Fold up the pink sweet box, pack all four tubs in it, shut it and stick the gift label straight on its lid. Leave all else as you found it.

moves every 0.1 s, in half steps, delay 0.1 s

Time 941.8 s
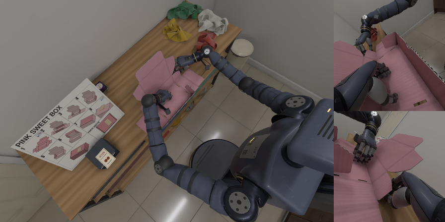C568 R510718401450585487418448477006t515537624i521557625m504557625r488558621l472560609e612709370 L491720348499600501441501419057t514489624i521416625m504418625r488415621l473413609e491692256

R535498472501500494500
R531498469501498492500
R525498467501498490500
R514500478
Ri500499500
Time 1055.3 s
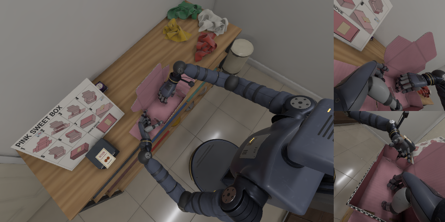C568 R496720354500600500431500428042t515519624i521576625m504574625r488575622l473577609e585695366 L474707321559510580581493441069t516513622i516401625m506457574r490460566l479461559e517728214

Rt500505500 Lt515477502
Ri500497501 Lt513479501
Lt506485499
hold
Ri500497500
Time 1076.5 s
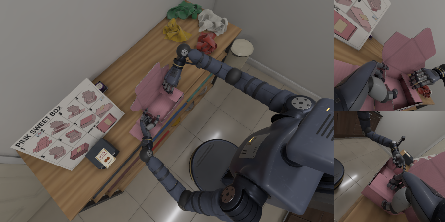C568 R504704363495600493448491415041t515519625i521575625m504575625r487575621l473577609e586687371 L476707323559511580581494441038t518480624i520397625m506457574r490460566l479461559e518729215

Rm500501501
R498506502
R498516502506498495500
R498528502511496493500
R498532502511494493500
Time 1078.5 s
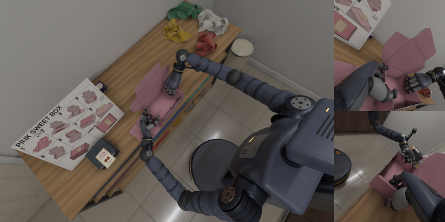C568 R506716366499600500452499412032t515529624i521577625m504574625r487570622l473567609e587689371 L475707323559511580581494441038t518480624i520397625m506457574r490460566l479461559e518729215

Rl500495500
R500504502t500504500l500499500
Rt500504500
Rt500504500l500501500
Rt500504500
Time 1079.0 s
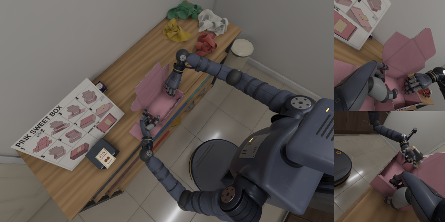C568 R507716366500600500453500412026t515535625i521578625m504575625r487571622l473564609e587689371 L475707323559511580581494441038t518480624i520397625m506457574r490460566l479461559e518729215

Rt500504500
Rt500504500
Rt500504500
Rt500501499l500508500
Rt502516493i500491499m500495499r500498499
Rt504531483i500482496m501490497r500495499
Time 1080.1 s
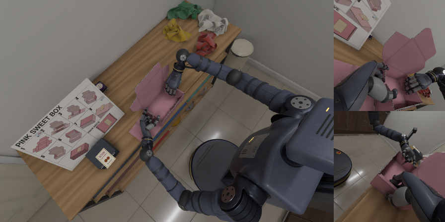C568 R507716366500600499452499412014t516543623i522573625m504571624r488568621l473572610e588689371 L476707323559511580581494441038t518480624i520397625m506457574r490460566l479461559e518729215

Rt505535478i499481495r500497500l500498500
R496500496t504529482i499481494m500491497r500496499 Lt499501501
Rt504528482 Lt498502501
Rt504529482m500490497r500498500l500499500 Lt497502501
Lt496502500
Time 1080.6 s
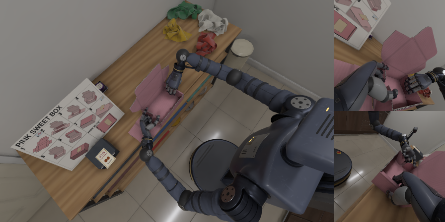C568 R507716367500600500452500412003t516550621i521569624m504568624r488566621l473570610e588689371 L476707324559511580581494441039t518481625i520397625m506457574r490460566l479461559e518729215

R496496496t502517491i500489497m500495498r500499500 Lt495501500
R495488494500504500500t500502499i500499500m500499500r500500499 Lt495500499
R495476492500508500500t500499500i500501500m500501500r500501499l500502500
R495466492500510502500t500498500i500503500m500503500r500503500l500504500
R495454492500510502500t500498499i500504500m500504500r500504500l500505500
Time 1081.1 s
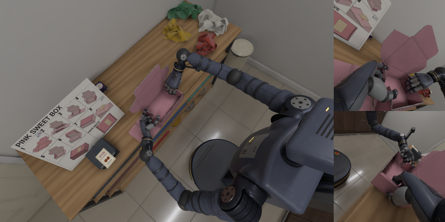C568 R507713366500600500449500414008t516547622i521570625m504568624r488567620l473570610e588689371 L475707323559511580581494441039t518481625i520397625m506457574r490460566l479461559e518729215

R497444494500512500500l500502500
R502446500500516500500i500499500m500500499r500499500l500498500
R511458511500518500500i500497500m500497500r500497500
R514478517500516500500t500500499i500495500m500495500l500498500
R509504513t500487502i500495500r500500501
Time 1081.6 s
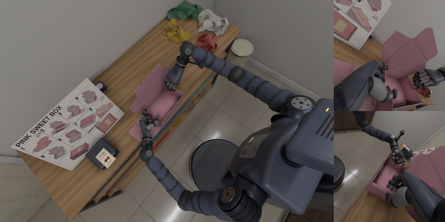C568 R508701366500600500438500422010t516545621i521571624m504570624r488568621l473571610e589686374 L475707323559511580581494441038t517480624i520397625m506457574r490460566l479461559e518729215

R503524506t499484503i500497501m500499501
R500528502t499484503i500499501
R500522500
R500520502m500502501
Ri500502500
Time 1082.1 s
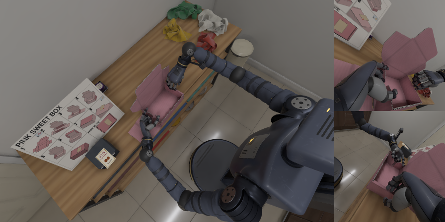C568 R509703367498600500436499423024t515528624i521566625m504566624r488568622l473571610e591688374 L476707323559511580581494441038t517480624i519397625m506457574r490460566l479461559e518729215

Ri500502501
Ri500503501m500503502
Rm500504502
hold
Ri500504501m500505502 L498504502
L498496502
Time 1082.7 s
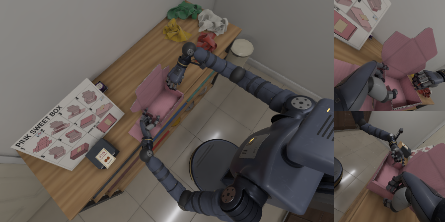C568 R509703367498600499436498423025t515527624i521567625m504566624r488568622l473571610e592688374 L476707323559511580581494441038t517480624i519396625m506457574r490460566l479461559e518729215

Rm499505503 L498488498t501501501
L495478492t503502501
R500510502 L490472485t503503501
R498502502500500500500 L498502502t500505500
Ri500503501 Lt498506499
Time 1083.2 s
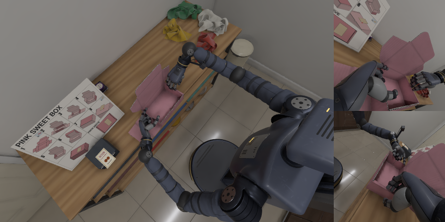C568 R509703367498600499437498423026t515527624i521568625m504568625r488568622l473571610e592688374 L475703321559511580581494441040t517482625i518396624m506457574r490460566l479461559e516728213

Ri500499500m500505502 Lt498505499
hold
Ri500497499 Lt499502500
hold
R500500500502500498500m500504501 L497488490
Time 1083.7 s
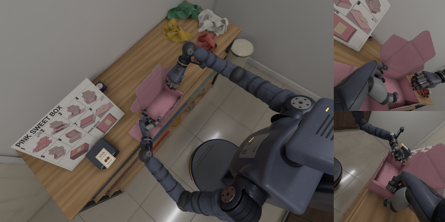C568 R509703367498600499436498423027t515527624i521569626m504569626r488568622l473571610e592688374 L475705323559511580581493441046t515488624i518396624m506457574r490460566l479461559e517728214

R500490500501500494500 L491468475t500501500
R487484489501502494500m500503501 L492466459497504508500
R469482473502504498500m500498499 L498478446492508519500
R454486460502506500500t500499500m500497499 L504490439489512525500
R447490455502506500500m500497499 L506494437487514527500
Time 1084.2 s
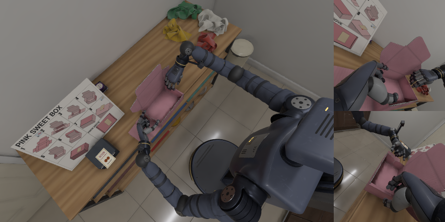C568 R506700365501600500435500424028t515527624i521568625m504572627r488568622l473571610e588685373 L474699315560517578580497439048t515489624i518396624m506457574r490460566l479461559e513725208

R449506457500506500500m500498499 L506494439485514528500
R460526466r500501500 L504494439485512528500
R473548475 L506494441485512530500
R486564483500502500500 L508494441487514529500
R495552490 L506494441487514527500
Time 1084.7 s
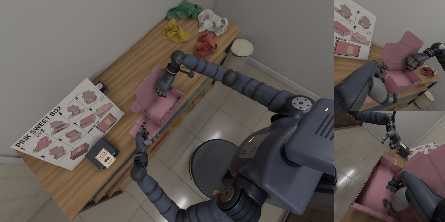C568 R494705355501600500432501426027t514526624i521568625m504568625r488569622l473571610e580685367 L476699298560543567572508431048t515489624i518396624m506457574r490460566l479461559e510718194

R498526496 L506496441485512528500
L505496455488510521500
L504498479
hold
R500500502 L500502502500500500500
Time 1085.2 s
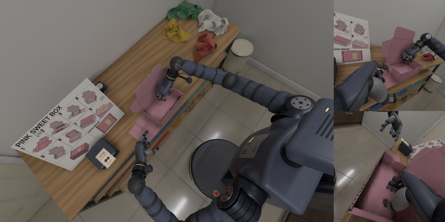C568 R493711354501600500432501427027t514526624i521568625m504568625r488569622l473571610e580689365 L477698285556561557563514423048t515489624i518396624m506457574r490460566l479461559e509712185

hold
hold
hold
L500500500
R502498502 L502498498
L504496498
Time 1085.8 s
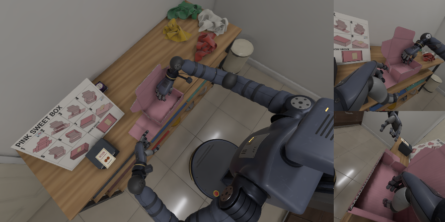C568 R493711354501600500432501427027t514526624i521568625m504568625r488569622l473571610e580689365 L477698285556561557563514423048t515489624i518396624m506457574r490460566l479461559e509712185

hold
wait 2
Lt500501500m500500501
Lt500506501i501499500m500499512r500501505l500500501
Lt500514501i502499500m499491532r499499525l502503513
Lt500519499i503498500m498463547r496473550l499491538
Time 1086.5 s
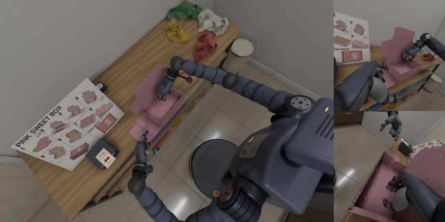C568 R494711354501600500432501427027t514526624i521568625m504568625r488569622l473571610e580689366 L477698285556561557563514423049t515491625i518396624m506457577r490460567l479461560e509712184

Lt500517498m498442539r497442550l495459547
Lm499446519r498441531l491434529
Lr501463508
Lm500488499r501483498l498471494
Lr500490498l500491496
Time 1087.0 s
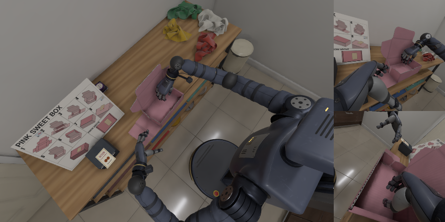C568 R494711354501600500432501427027t514526624i521568625m504568625r488569622l473571610e580689366 L477698285556561557563514423096t515512623i521394624m504397626r487403624l472405607e509712184

R500514500500500502500t501493500i500506500m500506500r500506500l500506500 L491508515498496500500t500488501i500508501m500509500r500504498l501506503
R500540502 L474522541494492501500t500484501i500512501m500512499r500510499l500507503
R500552504500498502500 L460532560492488499500t500485501i500513501m500511500r500511500l500509504
R500544504t500498500i500502500 L455534569492486499500t500488500i500512500m500512500r500512500l500511503
R500530502 L457534569492486501500t500487500i500512500m500513500r500513500l500513502
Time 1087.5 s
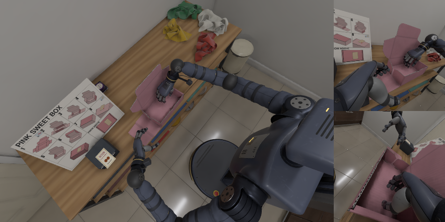C568 R494718354500600500432500427039t515520624i521573625m504574625r488575622l473576610e582692365 L472702292553563557566511426078t515498624i521406625m504405625r488406621l473407608e506712190

R502524500 L461534568492486503500t500486500i500511500m500512500r500512500l500511500
R502526500 L479536569494488501500t500489500i500512500m500512500r500512500l500506499
L505540572496492500500t500497500i500505500m500505500r500505500l500500499
Ri501502500 L523534566t500498500i500505500m500505500r500505500l500502500
Ri501502501 L528518553t500498500m500501500
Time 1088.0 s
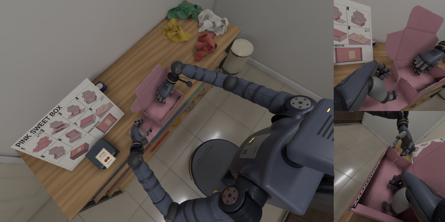C568 R494720354499600501432500426040t515518624i520573625m504574625r488575622l473577610e582693364 L466711310547566558573507432045t515482624i521422625m504422625r488423622l473421609e501714204

L526504542t501486497i500508499m500504499
Rt500502500i501502501 L526500540t500496500i500503500m500501500
R502528502i501503501 L521502532t501489498i500507499m500505499
Rt500502501 Lt500497500i500502500m500503500
Rt500502501 L496502498t500502500i501500500m500501500
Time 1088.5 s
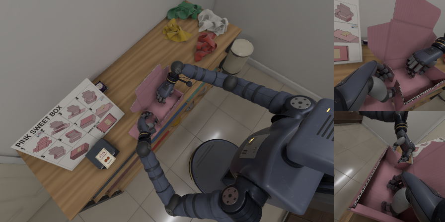C568 R493720354499600501432500426040t515518624i521573625m504574625r488575622l473577610e582693364 L473713321547567558574507433033t515475624i521428625m504425625r488425622l473423609e502717212

Rt500502501i501503501 L482502486
Ri501503501 L477502476i500498500
Rt500502500i501504501 L477502474i500498500
R502528500 L475504474t500502500
L475504474t500505501i500497501m500499501
